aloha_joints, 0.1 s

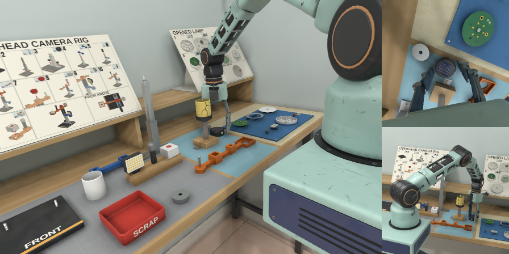R joints 35 62 21 70 -23 52 -142, 597 -245 875, -1 1 -100, -75 -66 0, 72. Torso joints 432. Base. Camera -57 391 1227, 74 -57 -35, -64 -77 -9
[0.610, 1.088, 0.362, 1.217, -0.402, 0.915, -2.478, 0.52, 0.432, 0.000, 0.000, 0.000]

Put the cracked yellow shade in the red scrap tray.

[0.612, 1.080, 0.363, 1.220, -0.401, 0.919, -2.478, 0.52, 0.433, 0.000, 0.000, 0.000]
